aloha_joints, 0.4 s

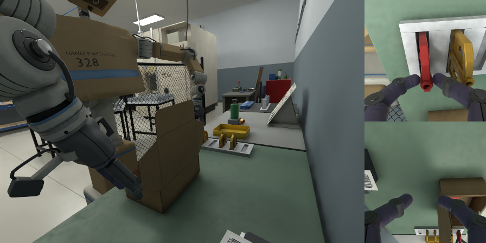R joints 91 21 -120 46 -52 42 -53, 520 -233 191, 0 42 -91, -100 0 0, 34, tips 0 -26 146, 0 25 147. L joints 79 73 -125 107 -34 0 -58, 267 371 76, 6 -34 -94, 100 8 3, 16, tips 0 18 144, 0 -14 144. Torso joints 678. Base. Camera 766 -368 377, -60 76 -26, 79 60 -8
[1.374, 1.268, -2.175, 1.872, -0.594, 0.001, -1.014, 0.12, 0.000, 0.018, 0.144, 0.000, -0.014, 0.144, 1.581, 0.373, -2.094, 0.801, -0.906, 0.727, -0.926, 0.27, 0.000, -0.026, 0.146, 0.000, 0.025, 0.147, 0.678, 0.000, 0.000, 0.000]

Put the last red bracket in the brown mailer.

[1.375, 1.269, -2.175, 1.874, -0.594, -0.001, -1.013, 0.23, 0.000, 0.021, 0.146, 0.000, -0.021, 0.146, 1.580, 0.372, -2.095, 0.799, -0.906, 0.729, -0.927, 0.28, 0.000, -0.026, 0.146, 0.000, 0.025, 0.146, 0.678, 0.000, 0.000, 0.000]
